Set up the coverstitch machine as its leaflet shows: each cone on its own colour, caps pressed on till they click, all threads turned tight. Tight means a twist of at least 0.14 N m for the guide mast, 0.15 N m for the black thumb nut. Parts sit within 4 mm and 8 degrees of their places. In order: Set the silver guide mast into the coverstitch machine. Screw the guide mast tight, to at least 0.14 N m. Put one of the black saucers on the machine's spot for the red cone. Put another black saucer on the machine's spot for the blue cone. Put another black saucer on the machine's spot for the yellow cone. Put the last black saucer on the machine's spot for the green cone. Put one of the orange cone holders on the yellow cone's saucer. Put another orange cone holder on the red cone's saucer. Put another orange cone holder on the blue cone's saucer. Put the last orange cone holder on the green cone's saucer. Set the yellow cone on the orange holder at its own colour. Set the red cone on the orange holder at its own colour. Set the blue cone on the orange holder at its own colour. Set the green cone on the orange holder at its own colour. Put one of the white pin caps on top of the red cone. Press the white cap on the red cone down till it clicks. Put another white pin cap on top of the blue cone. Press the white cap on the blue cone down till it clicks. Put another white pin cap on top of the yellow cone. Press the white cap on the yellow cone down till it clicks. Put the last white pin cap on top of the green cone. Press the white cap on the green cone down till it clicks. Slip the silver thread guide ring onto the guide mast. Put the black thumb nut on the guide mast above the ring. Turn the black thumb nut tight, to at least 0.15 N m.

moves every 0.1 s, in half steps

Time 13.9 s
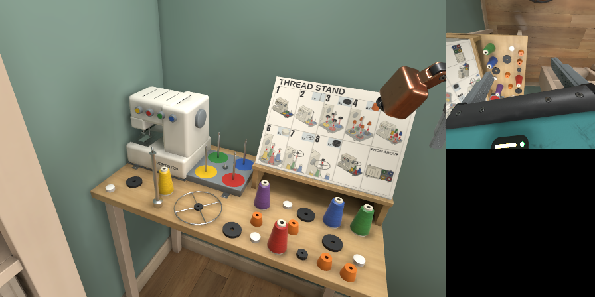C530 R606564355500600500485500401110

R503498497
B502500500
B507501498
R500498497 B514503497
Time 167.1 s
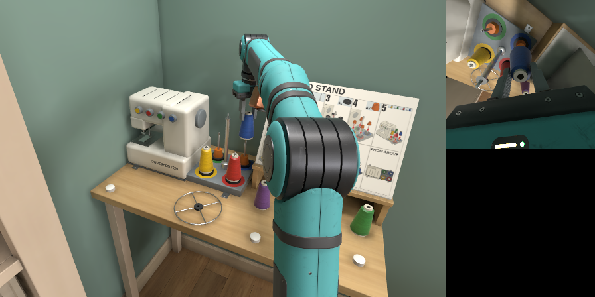C530 R526600474500600500593500536036

hold
R502498499
hold
R502500499
R503506497
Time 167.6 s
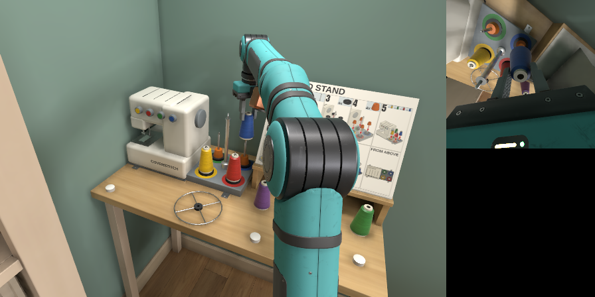C530 R526600474500600500593500536036

R503524497
R502546496
R500570497
R500584497
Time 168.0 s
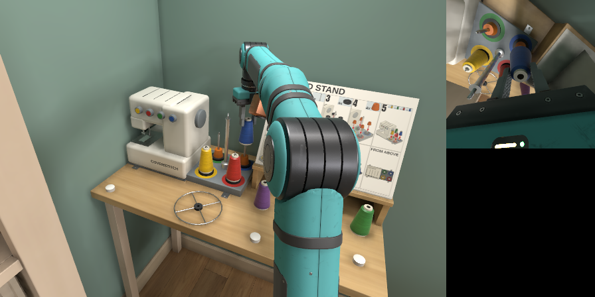C530 R526607474500600500593500536036

R502586499
R500580497
R500564497
R500548497
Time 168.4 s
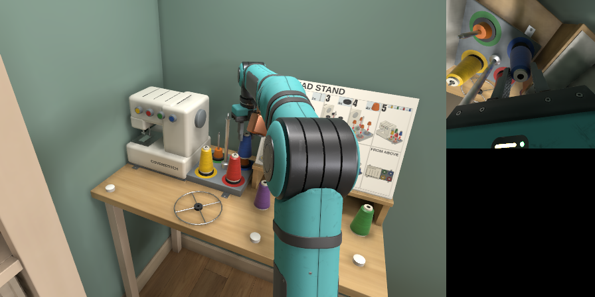C530 R526622474500600500593500536036

R502536496
R502530496
R502518499
R502508499
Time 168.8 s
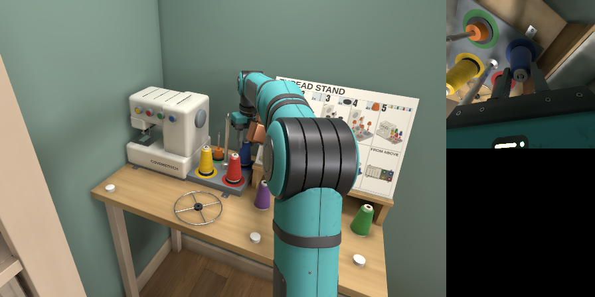C530 R526628474500600500593500536036

hold
hold
R500498497500500500511
hold
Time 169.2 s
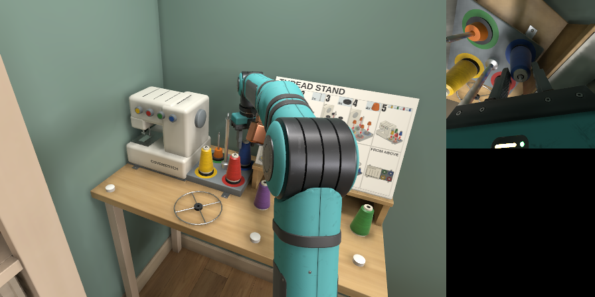C530 R526628474500600500593500536047

hold
hold
R502482499
R502456499
R502420499
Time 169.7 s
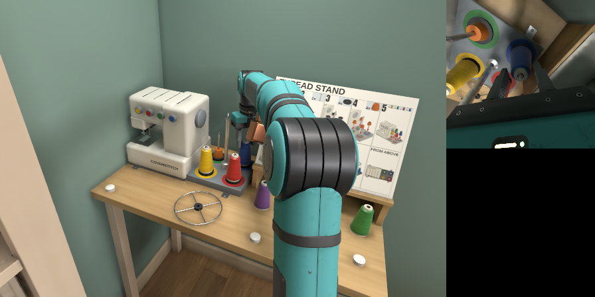C530 R526626474500600499593500536047

R500388497
R502368496
R502360496
R511366482
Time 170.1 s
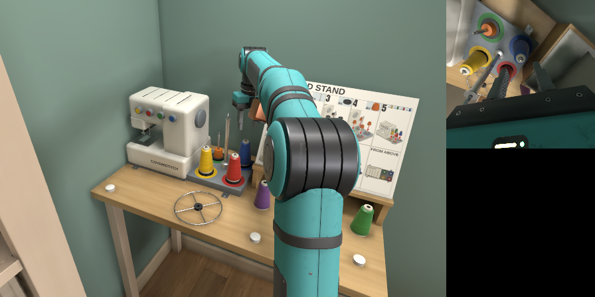C530 R526606474500600500593500536047

R524378461503500500500
R543410431503500500504
R558452405504500502500
R567496394
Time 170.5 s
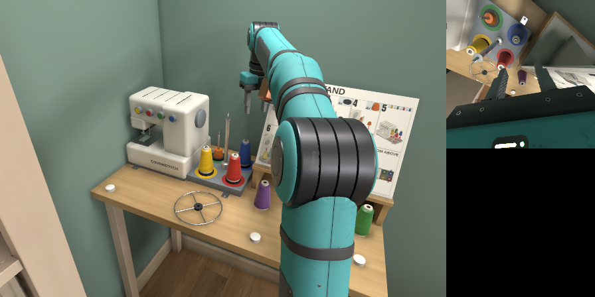C530 R532590465500600501593500536051

R570526389504502502500
R572540390
R574546390504502502500
R577548393504502502500
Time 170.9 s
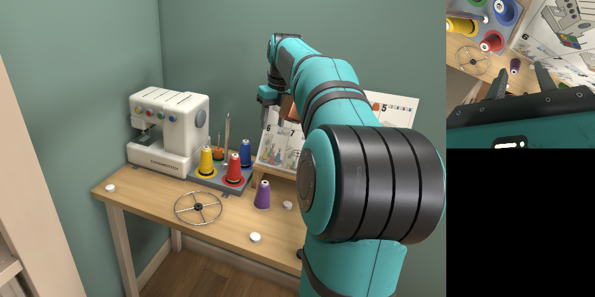C530 R544596447498600503593500536051

R580548397504504502500
R584548401506504500500
R590548406506506500500
R597548413506506500500
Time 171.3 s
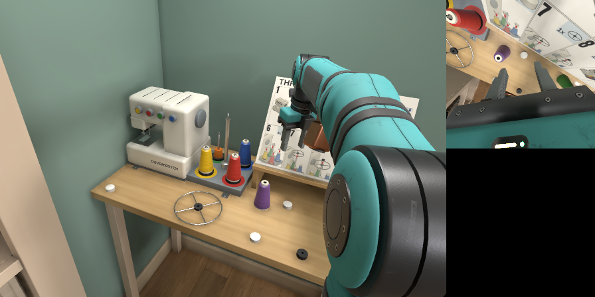C530 R558605430497600507594500534051

R603548421504506502500
R609548427504506502500
R613548431503506500500
R614548436504506499500
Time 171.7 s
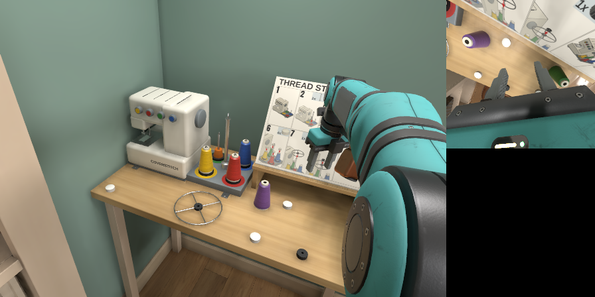C530 R577613417496599510595501530051

R614548439504506499500
R616548442503506500500
R619548442503506500500
R610546447503506500500
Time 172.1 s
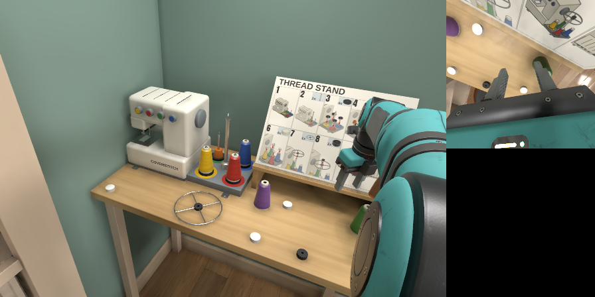C530 R596622407496599512596501527051

R594542456
R568530468
R538516483
R515504493
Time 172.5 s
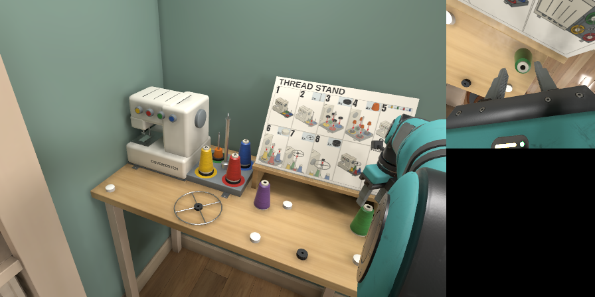C530 R609628401496599513597501526051

hold
hold
hold
hold
R502518499
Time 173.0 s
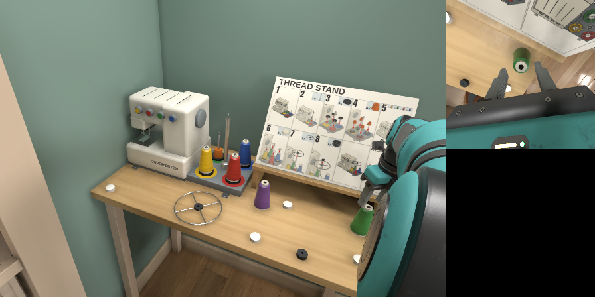C530 R610629401496599513597500525051

R502540499
R502552499
R500548497
R500528497
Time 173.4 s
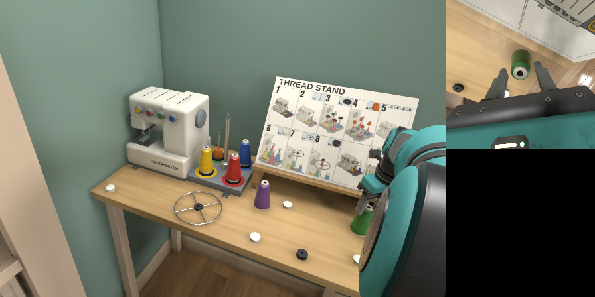C530 R610637401496599513597500526051

hold
R500502497
hold
R500498497500502500478
hold
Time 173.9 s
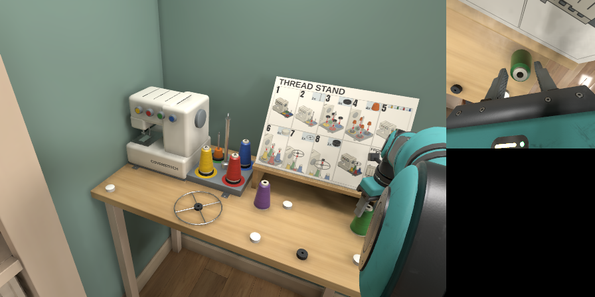C530 R610638401496599513597500525051

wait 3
R502498499500500500493
hold
hold
R499478498
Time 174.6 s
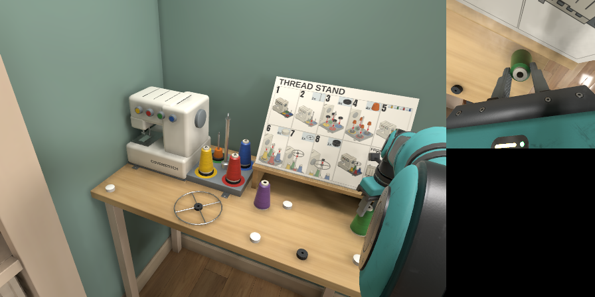C530 R610638401496599513597500525035

R494456500
R474430509
R449420520
R417426535501498502500
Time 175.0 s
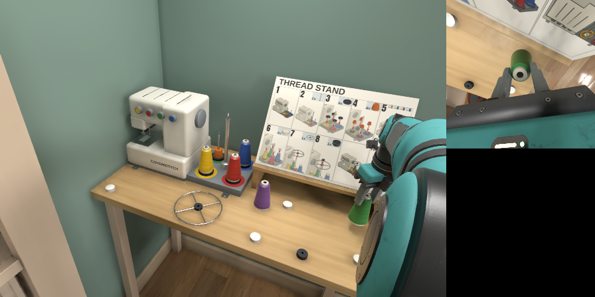C530 R605627403497599513597500525035

R396442545
R384454550
R380460551501498502500
R380460551
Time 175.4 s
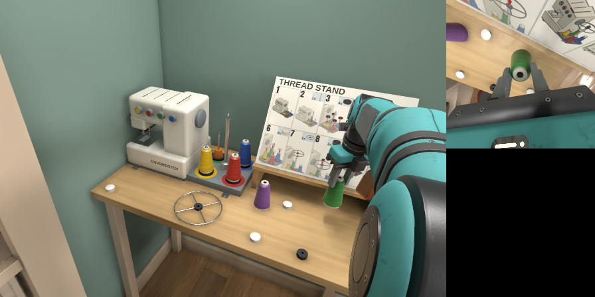C530 R585619412497599513597500525035

R380460551501496502500
R380460551
R380460551500496503500
R380460551
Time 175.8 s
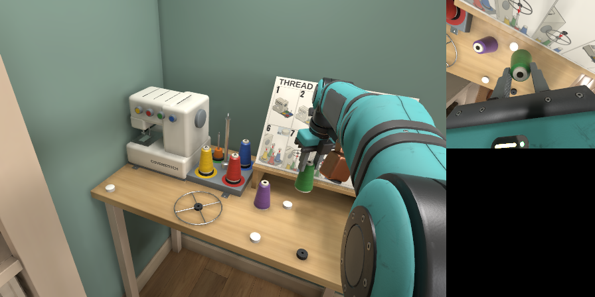C530 R565613421496599513596500527035

R381460553500496503500
R381460553
R380460554501496504500
R380460554501494504500
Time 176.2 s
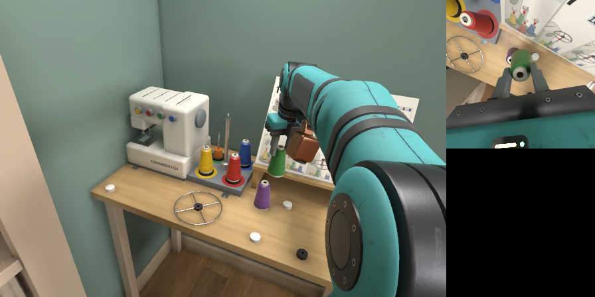C530 R544606430495599512596501529035

R381460555
R383460557500492503500
R383460557500492503500
R382464560500490503500
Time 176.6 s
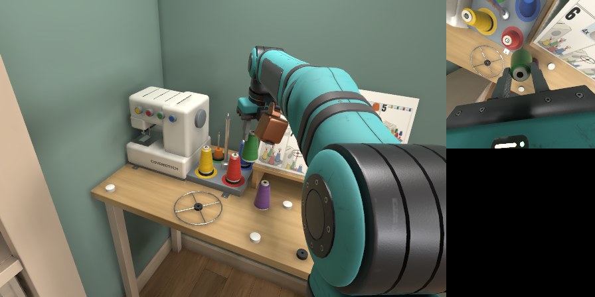C530 R524600440494599512594502533035

R385466563500490503500
R387468569501488504500
R393470575501484504500
R405470585501478504500
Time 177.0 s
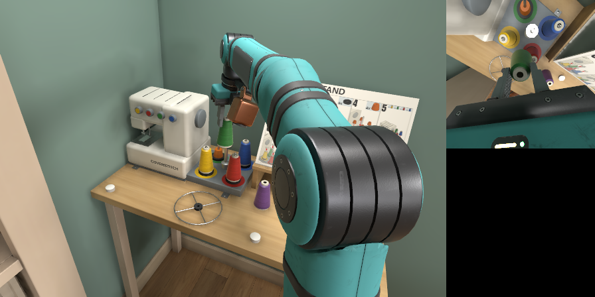C530 R505594452491599511592504540035

R422470597500472503500
R454470612498468504500
R487474620498464504500
R517494617500464506500
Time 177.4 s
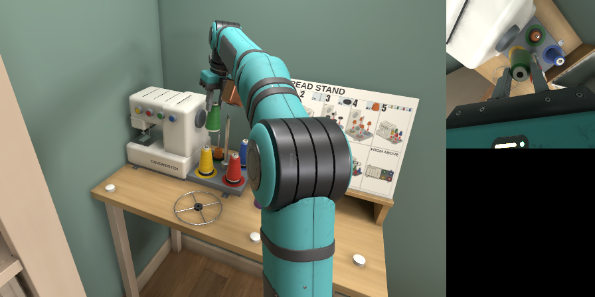C530 R497590472488599507582506557035

R535518607501466504500
R533544577501476502500
R522556547500486500500
R510544518
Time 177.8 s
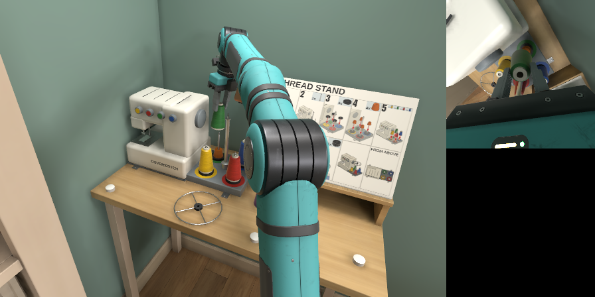C530 R501598485486599505573507568035

R505520503
hold
hold
hold
R502500496505500496500
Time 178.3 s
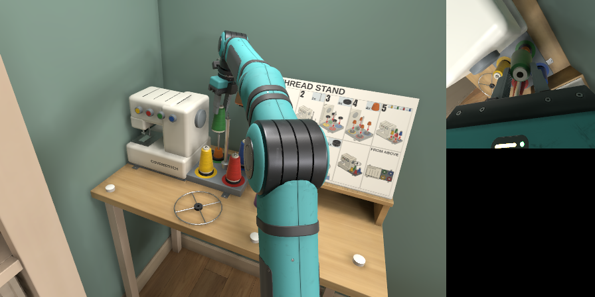C530 R502599485486599505573507568035

R502506496508500493500
R502524496508500493500
R500546497
R502572499
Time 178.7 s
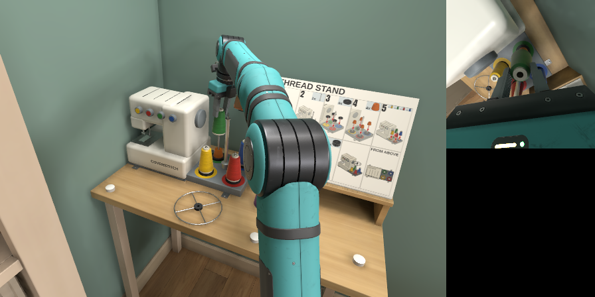C530 R502604485489599509573502568035

R502586499
R502588496
R502582496
R502566496
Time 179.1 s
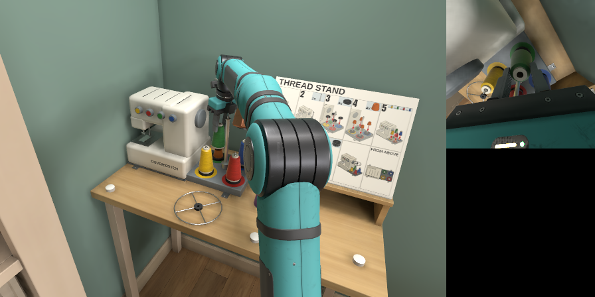C530 R502619485489599509573502568035

R502550499
R502538499
R500530497
R502518496
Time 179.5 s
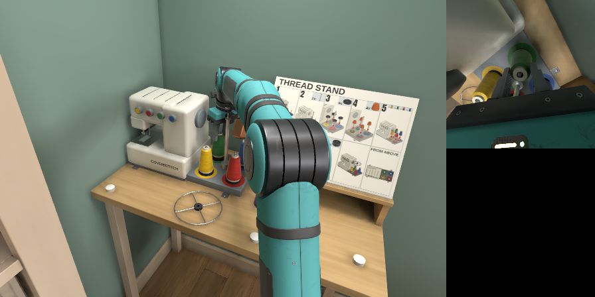C530 R502627485489599509573502568035

hold
hold
hold
R502500499499500498512
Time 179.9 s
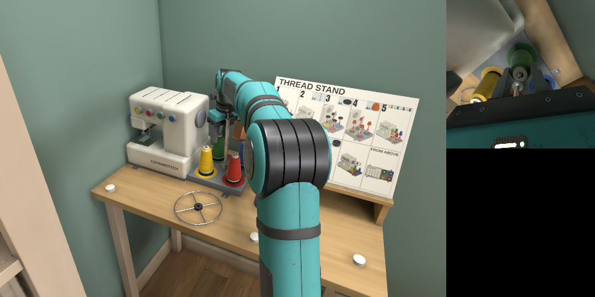C530 R502628485489599509573502568035

hold
hold
R500496497
R500490497
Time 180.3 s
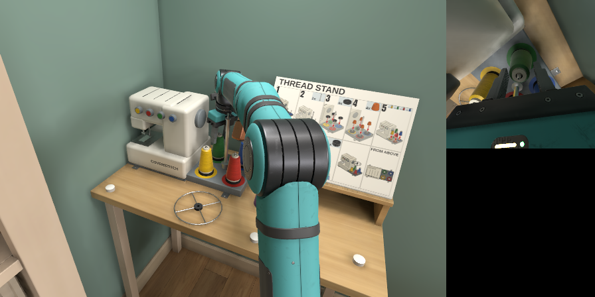C530 R502629485490599509573502568047

R500468497
R500440497
R503404492
R506382482
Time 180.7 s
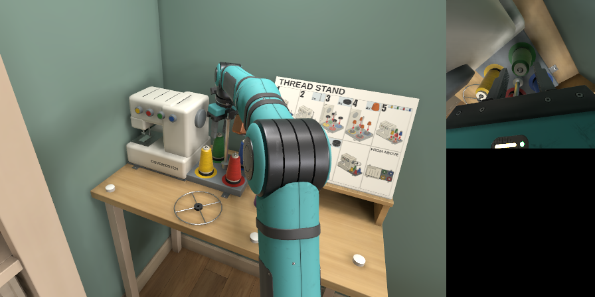C530 R502621485490599508573502568047

R513376457
R519384433499498498496
R525392412
R527398405499498498500
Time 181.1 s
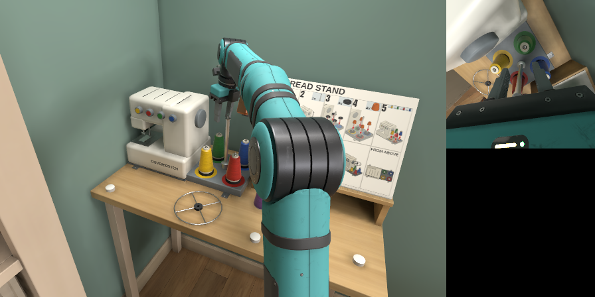C530 R504601476490599508573502568043

R530424394497498497500
R534460386
R534510383496498495500
R534550386496498495500
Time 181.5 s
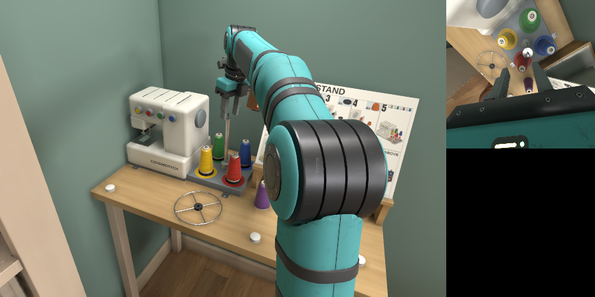C530 R510592457492599507572501569043

R530576392496498495500
R530584394496498495500
R532584393496498495500
R532586393496498495500
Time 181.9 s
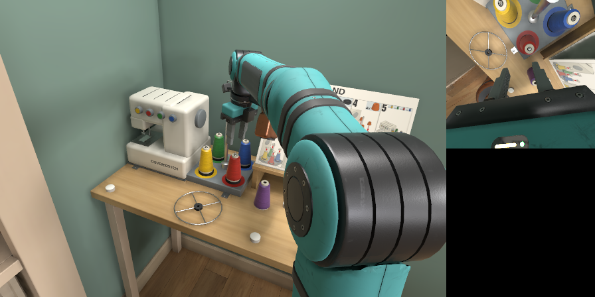C530 R515607439494600505571501570043

R532586393496498495500
R530586394496496495500
R530584394496496495500
R530586394496498495500
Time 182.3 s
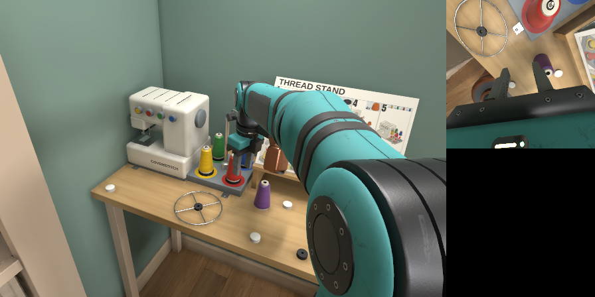C530 R520622422496600503570501571043

R530586394496498495500
R530586394
R530584394497498497500
R530582397497498497500
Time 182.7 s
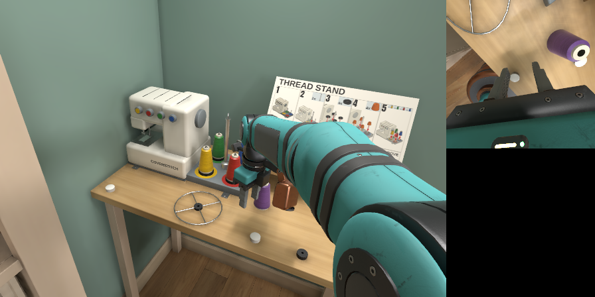C530 R525637404498600501569500572043

R526572408
R522560425497500497500
R515536453
hold
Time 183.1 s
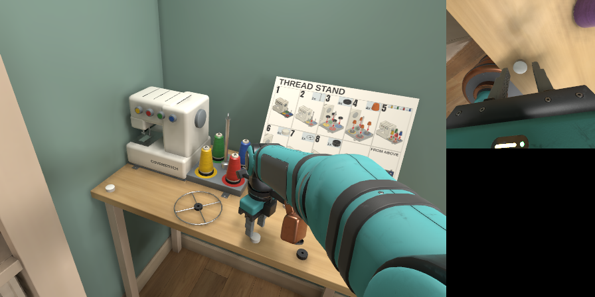C530 R529649390500600500569500572043

hold
R500498497
hold
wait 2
R503510497
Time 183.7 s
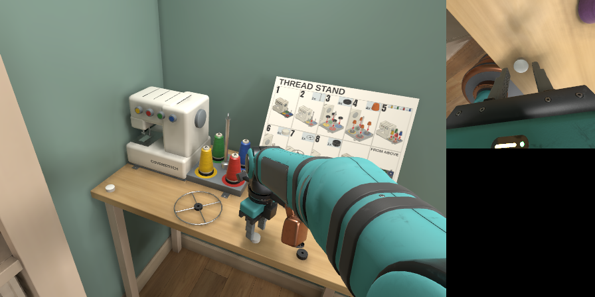C530 R529649390500600500569500572043

R503524497
R503532497
R500530497
R500518497
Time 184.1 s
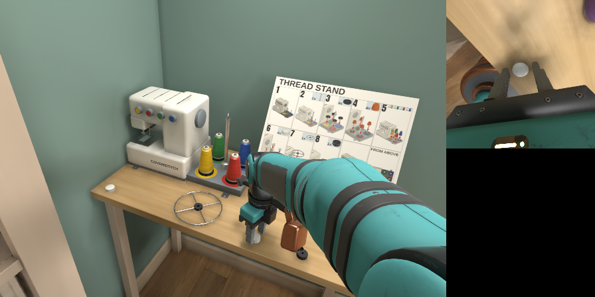C530 R530654390500600500569500572043

hold
hold
hold
R502498499500500500460
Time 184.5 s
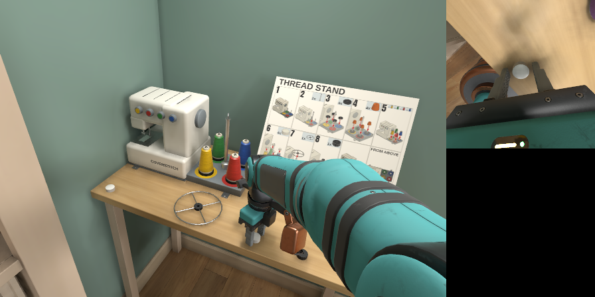C530 R530655390500600500569500572043

R502498499500500500460
R502498499500500500462
hold
R500498497
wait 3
R502478499
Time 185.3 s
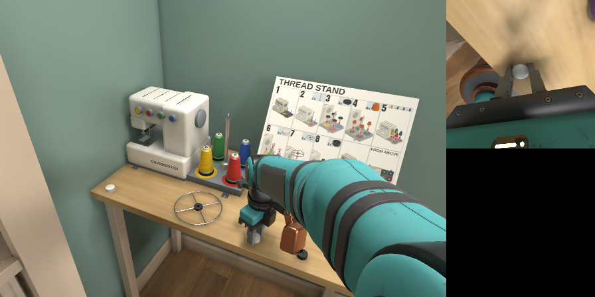C530 R530655390500600500569500572029

R500458503
R496430522
R488414545
R484406570501498502500
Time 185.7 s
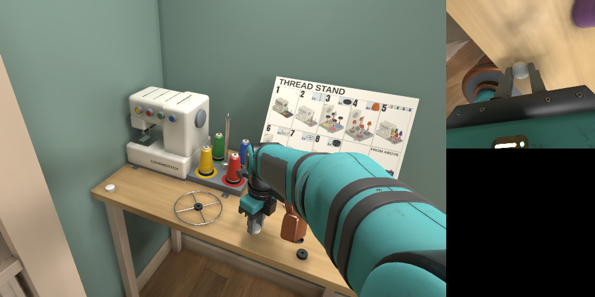C530 R529646393500600500569500572029

R480408586
R479412595
R479412598500498500500
R479412598
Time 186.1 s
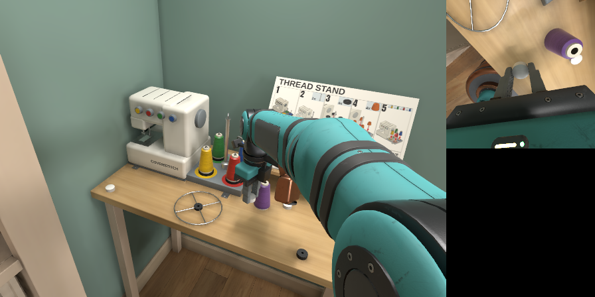C530 R525631408500600499568500573029

R478412596
R476412598503498500500
R476414598
R477418602501498502500
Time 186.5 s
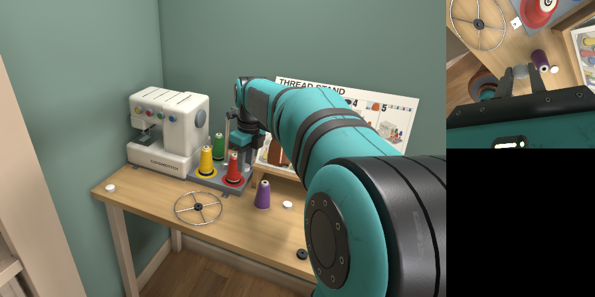C530 R521616425500600500567500574029

R477430605500498500500
R475470606
R476512600
R482550574501498502500
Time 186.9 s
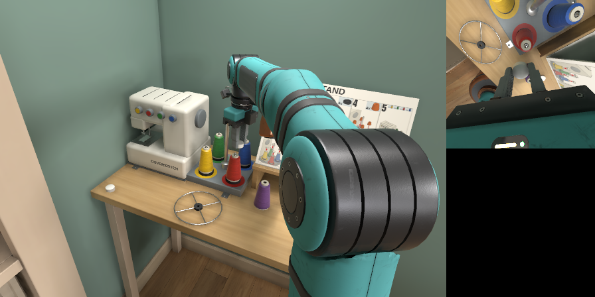C530 R517609444500600499567500574029

R491562542
R497544515
R501522502
hold
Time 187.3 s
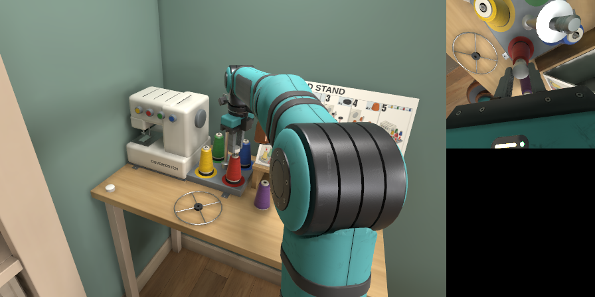C530 R515618449500600500566500575029

hold
hold
R500500497
R500504497499500498500
R500510497
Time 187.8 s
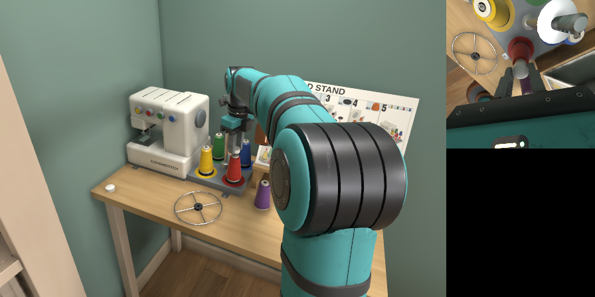C530 R515618449500600500566500575029

R502512499
R503512497
R503510497
hold
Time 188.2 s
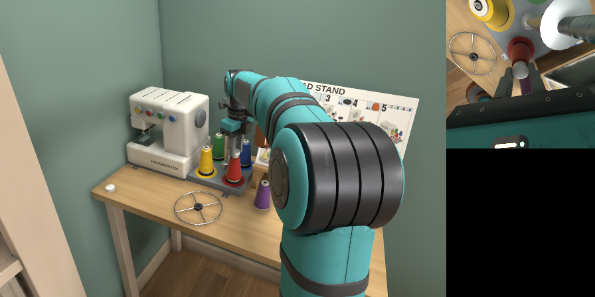C530 R516621449500600499566500575029

R500502497500500500510
R500498497500500500509
hold
hold
